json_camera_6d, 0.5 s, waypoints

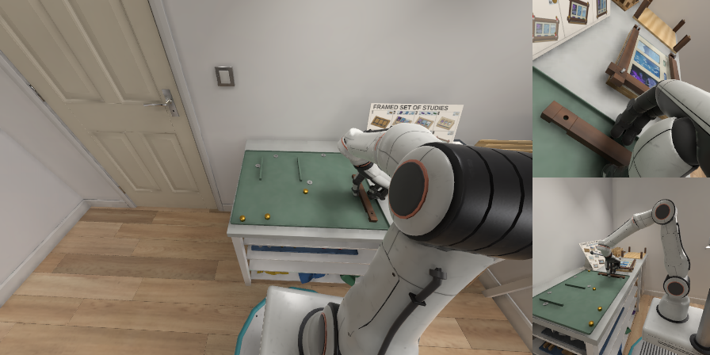R 416 68 754, 0 71 70, 100 4 -4, 40, tips 21 36 177, 34 97 178, 9 98 178, -14 57 94, -30 56 84. Base. Camera 609, 0 -71 -71
{"arm": {"position": [0.416, 0.068, 0.754], "rotation": [0.055, -0.703, 0.709, 0.998, 0.036, -0.042], "gripper": 0.040, "thumb": [0.021, 0.036, 0.177], "index": [0.034, 0.097, 0.178], "middle": [0.009, 0.098, 0.178], "ring": [-0.014, 0.057, 0.094], "little": [-0.030, 0.056, 0.084]}, "base": [0.000, 0.000, 0.000]}

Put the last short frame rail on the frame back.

{"arm": {"position": [0.416, 0.068, 0.754], "rotation": [0.056, -0.704, 0.708, 0.998, 0.037, -0.042], "gripper": 0.008, "thumb": [0.021, 0.046, 0.177], "index": [0.034, 0.085, 0.178], "middle": [0.009, 0.086, 0.178], "ring": [-0.014, 0.057, 0.094], "little": [-0.030, 0.056, 0.084]}, "base": [0.000, 0.000, 0.000]}
